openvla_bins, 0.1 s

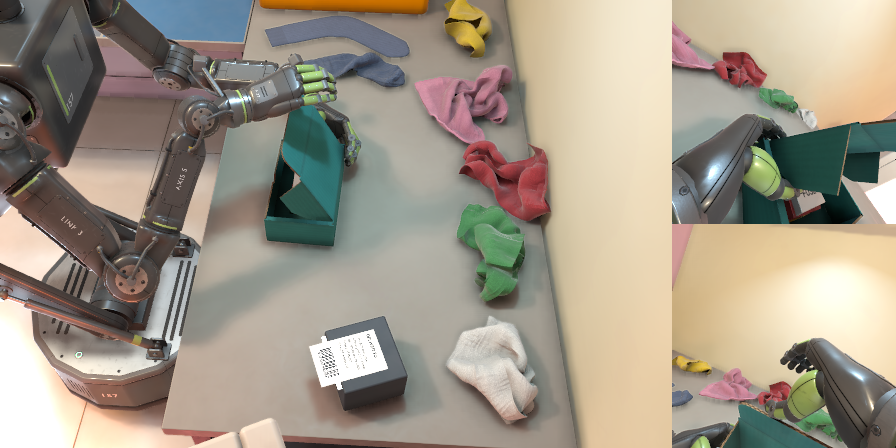R -44 -244 1227, 61 -1 79, 70 -45 -55, 60, tips 17 10 125, 22 85 126, 4 85 125, -12 86 121, -28 88 109. L -16 -147 1395, -11 89 -45, -99 -9 7, 69, tips 15 -5 124, 21 -89 125, 4 -89 126, -13 -90 122, -27 -91 108. Base. Camera 1853, 0 -61 -79

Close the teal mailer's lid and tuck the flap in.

120 132 134 128 127 129 174 127 127 128 128 128 128 128 128 128 128 128 128 128 128 128 128 128 128 128 128 128 188 128 128 128 128 128 128 128 128 128 128 128 128 128 128 128 128 128 128
